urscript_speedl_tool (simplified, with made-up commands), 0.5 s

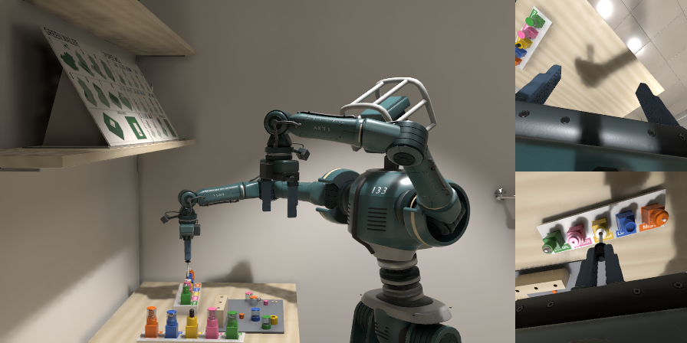R -249 459 2116, 0 100 2, -2 -2 100, 12. L 51 196 1434, 0 100 0, 48 0 -88, 110. Base. Camera 1485, 0 7 100, 100 0 0

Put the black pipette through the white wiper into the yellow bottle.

right: speedl(in_tool([-0.001, 0.001, 0.022, 0.00, 0.00, 0.00]), a=5)
right: rq_move(233)
left: speedl(in_tool([0.000, 0.000, 0.000, 0.00, 0.00, 0.00]), a=5)
left: rq_move(0)
set_base([0.000, 0.000, 0.000])
